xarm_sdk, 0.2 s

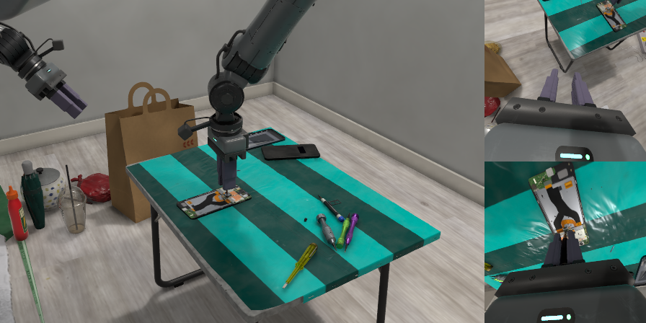R 162 -410 47, 1 0 -100, 85 53 0, 13. L 319 -20 137, 3 -69 -72, -100 -4 0, 29. Base. Camera -843 -553 637, 88 10 -47, 11 -99 0
right.set_servo_cartesian([162.3, -409.7, 47.4, 179.8, 0.2, 122.0])
right.set_gripper_position(122)
left.set_servo_cartesian([319.4, -20.1, 137.1, -179.9, -44.0, -88.0])
left.set_gripper_position(262)
base.move(0.0, 0.0, 0.0)

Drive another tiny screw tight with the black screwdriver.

right.set_servo_cartesian([160.6, -409.3, 42.5, 180.1, -0.1, 116.5])
right.set_gripper_position(257)
left.set_servo_cartesian([318.9, -19.0, 137.1, -179.9, -44.0, -88.0])
base.move(-0.1, -0.1, 0.0)
